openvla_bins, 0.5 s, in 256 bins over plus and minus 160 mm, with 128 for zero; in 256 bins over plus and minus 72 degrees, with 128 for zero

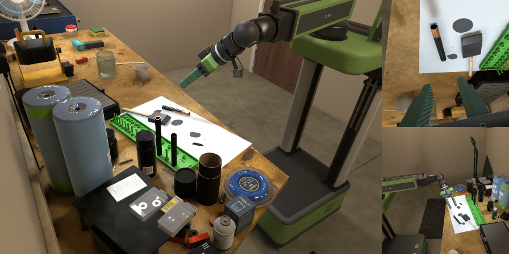R -13 -156 980, -66 42 62, -40 51 -76, 40. Camera 572, 3 -82 -57

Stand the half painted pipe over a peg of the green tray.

127 161 151 128 128 128 92
